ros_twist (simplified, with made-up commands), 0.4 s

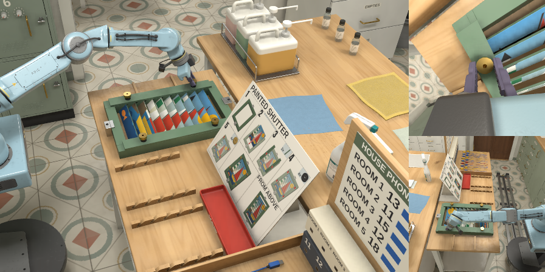R 839 102 910, 43 -15 -89, -33 -94 0, 27. Base. Camera 329 -1312 1968, 28 69 -67, 93 -36 2

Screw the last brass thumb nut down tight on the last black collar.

twist: {linear: {x: -0.002, y: 0.003, z: 0.010}, angular: {x: 0.00, y: 0.00, z: 0.00}}
gripper: {position: 0.042}
cmd_vel: {linear: {x: 0.000, y: 0.000}, angular: {z: 0.000}}
